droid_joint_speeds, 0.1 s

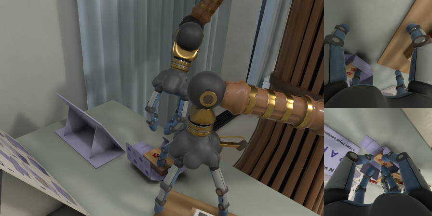R joints 64 33 -104 117 19 -85 -45, 601 -90 97, 40 12 -91, -13 99 8, 39, tips 0 -29 179, 29 0 179, 0 29 179, -29 0 179. L joints 35 28 -67 91 28 -99 -45, 639 106 37, 1 -4 -100, -17 98 -5, 195, tips 0 109 179, 109 0 179, 0 -110 178, -110 0 179. Torso joints 485. Camera 1006 492 568, -50 -71 -50, -83 55 4

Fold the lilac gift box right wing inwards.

[0.09, 0.11, 0.43, -0.26, 1.06, 0.09, -0.45, 0.80, 0.000, 0.000, 0.000, 0.000, 0.000, 0.000, 0.000, 0.000, 0.000, 0.000, 0.000, 0.000, 0.00, 0.00, 0.00, 0.00, 0.00, 0.00, 0.00, 0.06, 0.000, 0.000, 0.000, 0.000, 0.000, 0.000, 0.007, 0.007, 0.012, 0.000, 0.000, 0.000, 0.000]
